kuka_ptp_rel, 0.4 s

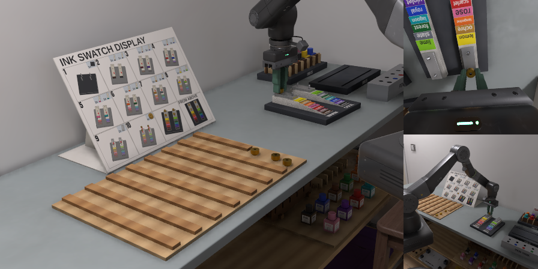R joints -2 62 63 0 55 167, 686 -47 63, 0 0 -100, -25 97 0, 20. Torso joints 466. Base. Camera -627 911 566, 82 -43 -37, -47 -88 -4

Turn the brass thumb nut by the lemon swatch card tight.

PTP_REL {A1 0.04, A2 -0.03, A3 0.05, A4 -0.01, A5 -0.03, A6 -0.02}
GRIP(35.4)
